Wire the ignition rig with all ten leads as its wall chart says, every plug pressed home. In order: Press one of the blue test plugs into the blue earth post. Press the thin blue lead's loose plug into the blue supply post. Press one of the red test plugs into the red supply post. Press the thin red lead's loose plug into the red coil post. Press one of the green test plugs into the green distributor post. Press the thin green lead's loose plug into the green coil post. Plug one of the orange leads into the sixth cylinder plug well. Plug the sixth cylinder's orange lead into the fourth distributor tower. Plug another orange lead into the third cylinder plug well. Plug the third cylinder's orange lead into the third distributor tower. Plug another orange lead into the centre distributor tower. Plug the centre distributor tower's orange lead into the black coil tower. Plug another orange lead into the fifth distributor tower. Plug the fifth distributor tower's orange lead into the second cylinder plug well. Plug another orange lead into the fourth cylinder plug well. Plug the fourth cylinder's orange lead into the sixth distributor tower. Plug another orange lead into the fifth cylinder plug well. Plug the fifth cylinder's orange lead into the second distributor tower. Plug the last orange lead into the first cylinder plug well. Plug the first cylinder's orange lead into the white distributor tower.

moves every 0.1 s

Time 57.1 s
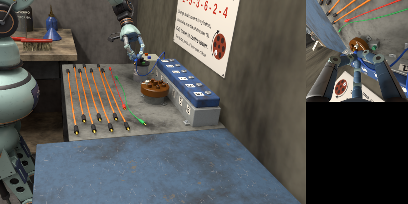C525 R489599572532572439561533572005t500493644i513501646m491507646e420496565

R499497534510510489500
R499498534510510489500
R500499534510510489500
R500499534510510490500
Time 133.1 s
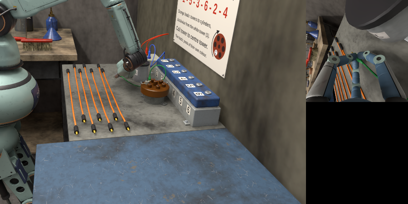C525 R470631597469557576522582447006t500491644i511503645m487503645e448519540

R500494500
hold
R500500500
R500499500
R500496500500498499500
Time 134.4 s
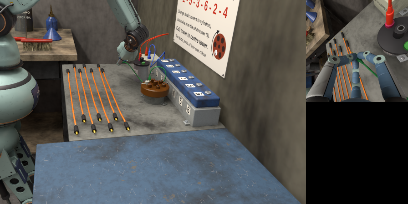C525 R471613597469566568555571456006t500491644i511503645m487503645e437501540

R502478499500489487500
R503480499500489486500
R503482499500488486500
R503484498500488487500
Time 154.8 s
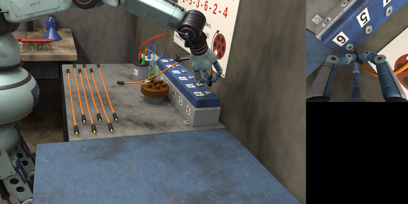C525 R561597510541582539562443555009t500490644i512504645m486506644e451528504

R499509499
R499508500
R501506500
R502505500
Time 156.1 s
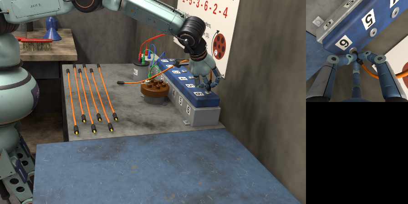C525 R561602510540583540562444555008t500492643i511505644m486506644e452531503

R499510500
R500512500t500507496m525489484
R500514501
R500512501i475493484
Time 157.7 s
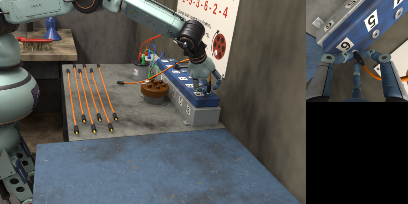C525 R561605510540582540562443554029t500480645i520511646m479512646e452531503

hold
hold
R495496496500499501500t500502500i498498500m503499500
R490492491t500505499i494496498m506497498
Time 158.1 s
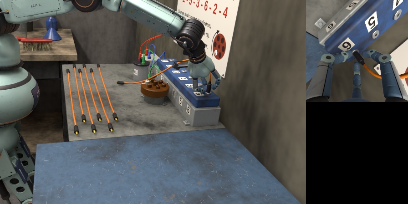C525 R559603509539583540562444555028t500479646i519511646m481511646e452530503

R482486488500497502500t500502500i498499500m502499500
R474481489501495504500t500507497i491495496m509495496
R465477497501493506500t500499501i501501501m499501501
R460476509501491507500t500498501
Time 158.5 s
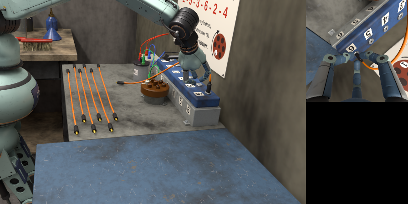C525 R546595506531584544560447559018t500482645i515508645m485508645e447519501

R461481524501489508500
R463487535501489509500m498501501
R464493540501489509500
R464496540501489509500
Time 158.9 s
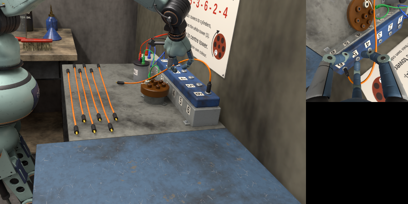C525 R532590519516586548557452567024t500480646i517510646m483510646e441506507

R464498540501488509500
R464500541502488509500
R464503541502489509500
R465504540501489508500
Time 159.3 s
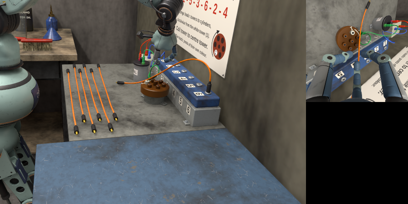C525 R514590539495586552550458576025t500480646i517510646m483510646e438500515

R465506540501489508500
R465507540501489509500
R465511539502489509500
R466514538502489508500
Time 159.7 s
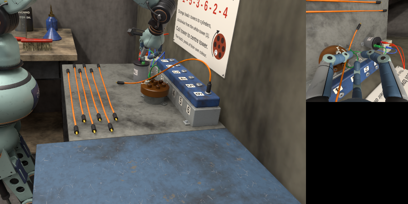C525 R498594557476583551542461582025t500480646i517510646m483510646e437498523

R467518537501489509500
R468523535501489509500
R471530533502489508500
R474535530502490508500
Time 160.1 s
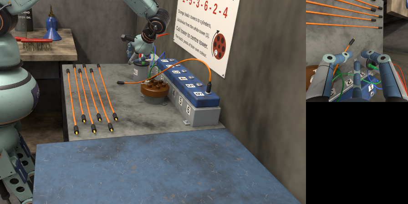C525 R484605572458577547532464588025t500480646i517510646m483510646e440503532

R478541525501491507500
R482544520501492506500
R487541514501494504500
R493534508500496502500
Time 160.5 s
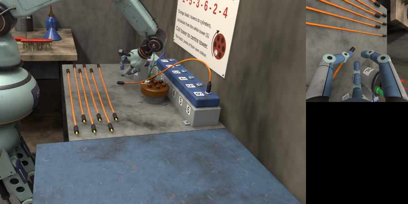C525 R477621580447573543526466590025t500480646i517510646m483510646e446516539

R496523503500498501500
R498514502
R500506501500500500500
R500502500
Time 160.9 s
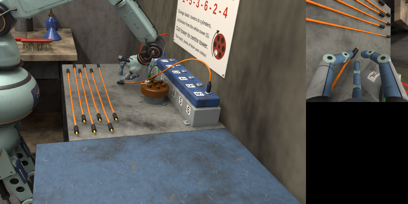C525 R476628581445573542524466591025t500480646i517510646m483510646e449521540

hold
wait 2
R497502503
R495505505501500501500
R495509505
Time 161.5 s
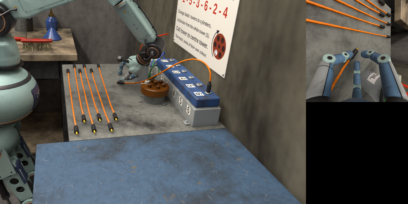C525 R475629582445572542525466591025t500480646i517510646m483510646e449521541

R496512504
R497511502
R499508501
R500505500
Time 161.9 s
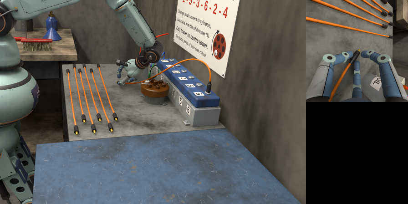C525 R473633583445572543525465590025t500480646i517510646m483510646e450524542

hold
hold
R500500500t500505500i496498500m504498500
hold
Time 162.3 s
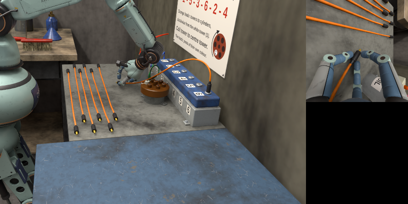C525 R473634583445572543525465590021t500482647i516509646m484509647e450524542

Rt500505500i496498500m504497500
Rt500501500i500499500m501499500
Rt500505497i495497497m507496496
Rt500509495i489494493m513492492
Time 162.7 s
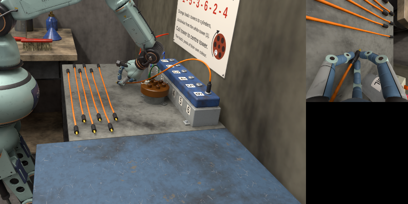C525 R473634583445572543525465590014t500485646i512507645m487509646e450524542

Rt500512493i486492491m516490490
Rt500511495i490494494m513489492
Rt500511495i493496497m511488493
Rt500507497i498499500m506490496
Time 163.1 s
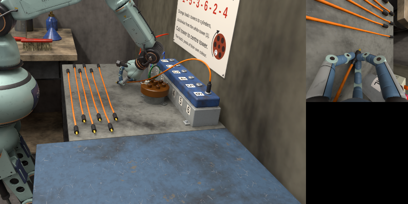C525 R473634583445572543525465590008t500486646i506503642m489510645e450524542

Rm505490496
R500499500i498500499m506489495
R500496500m506489495
R500491500
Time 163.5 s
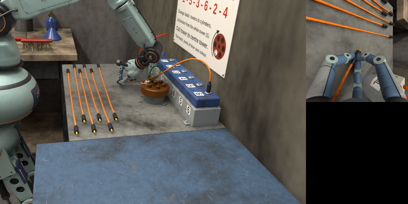C525 R473633583445572543525465590009t500485646i506504642m488509646e450524542

R500484500
R500480500500499500500
R500486500m505489495
hold
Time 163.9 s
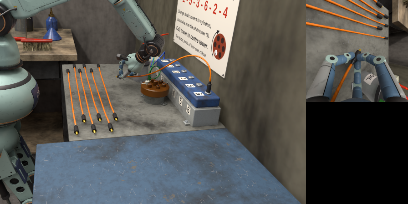C525 R473626583445572542524465591009t500485646i506504642m488509646e448519542

hold
hold
Rt500509496i499499499m508489494
hold
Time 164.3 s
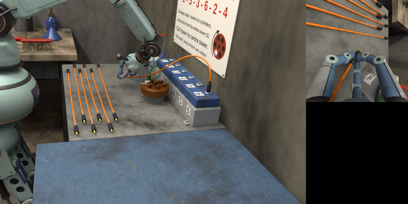C525 R473626583445572542524465591009t500485646i506504642m487508646e448519542

R500496500500500499500i498498499m508488494
R500490500499501498500
R499480500497501496500t500510495m509487493
R500470499495501494500
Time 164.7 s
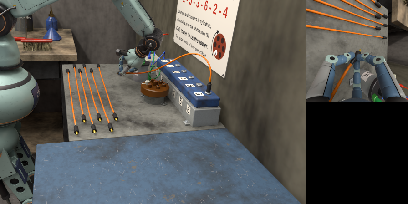C525 R474620583448576540524467591009t500485646i505503642m486507646e445514541

R502462498493501492500t500511495
R504457497491501490500m510487493
R508457494489502488500t500512494i497498498m511487492
R512466491488502487500i496497497m512486491
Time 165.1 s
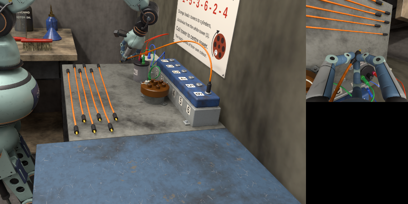C525 R476604581461586531522475594009t500485646i505503642m486507646e433498541

R517476489488502487500
R521484487488502487500
R522490485487502486500
R523494485487502486500
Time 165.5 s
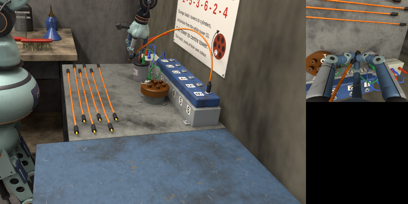C525 R486596574482598513521491597008t500485646i505503642m486507646e426491542

R524496485488502486500t499513493i497498498
R524499484488502486500
R524500484488502486500
R524501484487502486500t499511494i498498498
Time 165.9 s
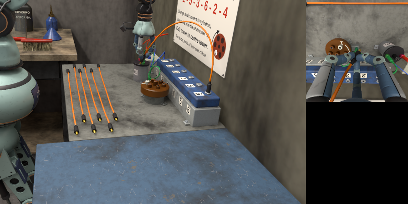C525 R498596566503600495524504597008t500485646i505503642m486507646e424489543

R524502484487503486500
R525504484488503486500
R526508481488502486500t499512494i498498499m512485491
R529513477488502486500
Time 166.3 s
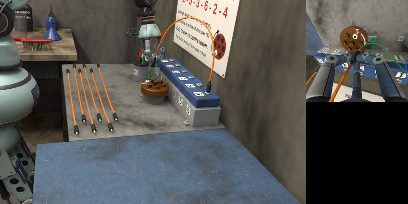C525 R509598557522595476529517594008t500485646i505503642m487507646e426491545

R528516476490502488500
R524516478492501491500
R517513482494501494500
R510508488496501496500
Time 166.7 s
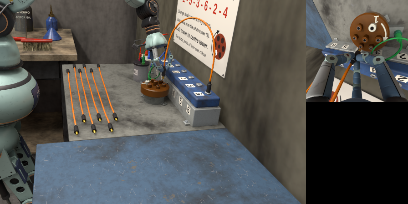C525 R519604549533588466533523592008t500485646i505503642m487507646e431497545

R505505494
R502502498
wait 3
Rt499512494i499498499
hold
hold
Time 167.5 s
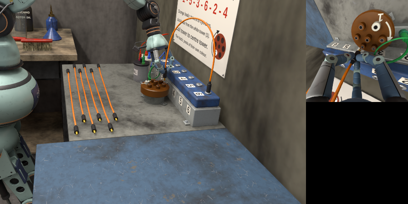C525 R520605548533588465534523591008t500485646i505503642m487507646e432498545

R500503501500500501500
R500506502500500502500t499512494
R499507502t499512494i500499499m512486491
R499507501t499512494
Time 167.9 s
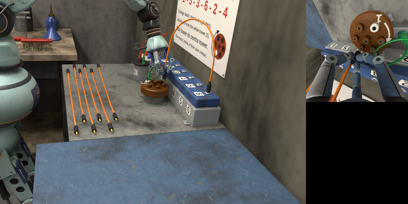C525 R520607548532588465533524591008t500485646i505503642m487507646e433499546

R500506500t499512494
R502505500t499512494
R502504500t499512494
R500504500t499512494
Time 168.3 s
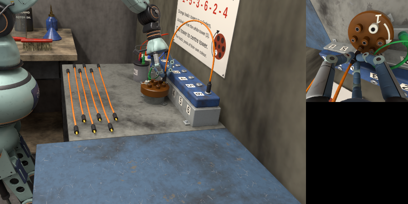C525 R520609548532588465533524591009t500485646i506503642m487507646e434501546

Rt499512494
Rt499512494
Rt499512495
Rt499512495
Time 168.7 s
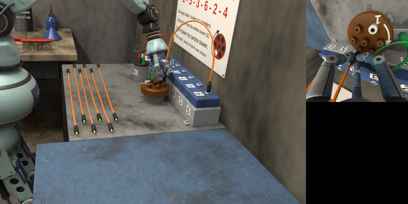C525 R520609548532588465533524591009t500485646i506503642m487507646e434501546

Rt499512494
Rt499512494
Rt499516491i496497498m516483488
R500504500t499521488i491494494m521480483
R500507500t498521487i490494493m522480481
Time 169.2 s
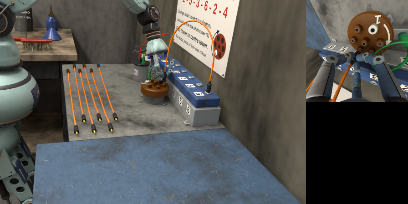C525 R520610548532588465533524591008t500486646i505502641m487507646e435501546

R501509500t498521487
R500510501t498520489m522480482
R500511501t498519489i492494494m521480483
R500512500t498519489
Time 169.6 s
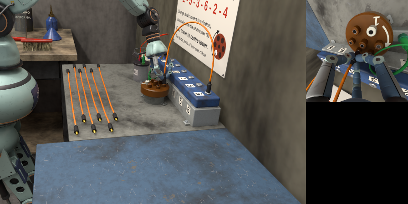C525 R520612548532588465533524591007t500486645i504502641m487507645e435502547

R500510500t498519489i492495495
Ri487493490m525487483
hold
hold
R501505500t500510496i493497496m513493493
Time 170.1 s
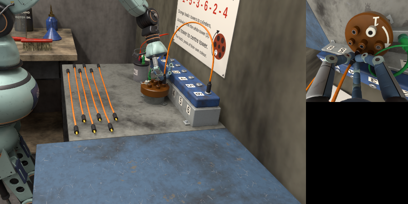C525 R520612549533588465533524591006t500486645i503501640m487507645e435502547

R501502500t500499500i500499500m500499500
Rt500498500i502501500m498500500
Rt500496500i504502500m496501500
R500502499t500494500i510506502m495503500
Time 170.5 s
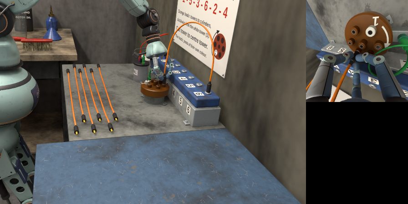C525 R520613549532588465533524591013t500481646i506502641m484508645e435502547

Rt500493501i512507505m494504501
Rt500496501i511507505m496504501
Ri508505504m499502501
hold
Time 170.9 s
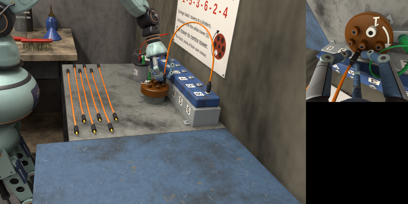C525 R520613548532588465533524591030t500476647i518510646m479512647e436502547

Ri503502501
hold
hold
R496496505501500501500t500503499i497499499m504498499
R490492510502500502500t500510497i488494495m512493495
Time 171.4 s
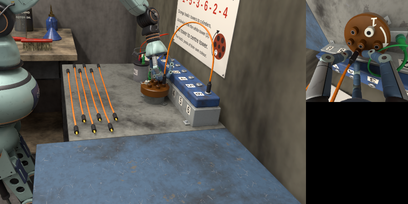C525 R518611550531589466533523591028t500478646i519511646m481511646e435502547

R482488514503501502500t500504499i495498498m505497498
R474486518505502503500t500510496i488493494m512493494
R465484520508503505500t500497502i505503503m495503503
R457486519510503506500t500496502
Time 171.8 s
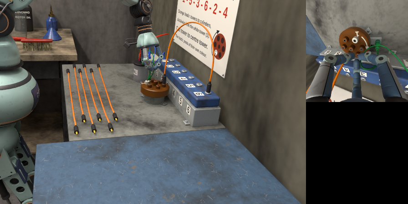C525 R508606557527592472535518592009t500486644i510506642m490505643e428494547

R453490515512504507500
R450494512513504508500m496503502
R452497511514504509500m499501500
R453499514514504509500
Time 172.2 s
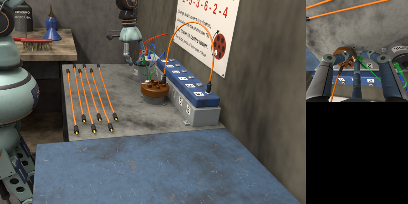C525 R484603565514599491540502592025t500480646i517510646m482510647e416484544

R456500519514505509500
R458500524514505509500
R460500528514504509500
R461500531515504509500
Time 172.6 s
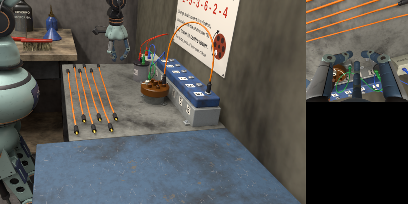C525 R466603577503599511546489588025t500480646i518510646m483510646e409479542

R463501533515504509500
R465502534514504509500
R467502536514504509500
R469503538515504509500
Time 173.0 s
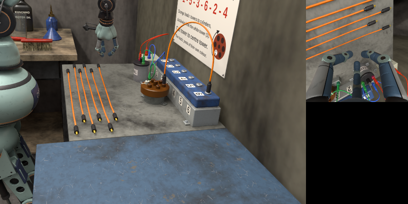C525 R452603590494596529553479582025t500480646i518510646m483510646e406477543

R471506540515504509500
R476508542515505508500
R481511543515505508500
R485513545515504508500
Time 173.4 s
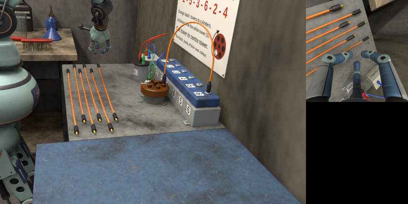C525 R441606609486586549562469572025t500480646i518510646m483510646e409480549

R490517546515504508500
R494523545514504508500
R496532540513504508500
R497539534513504507500
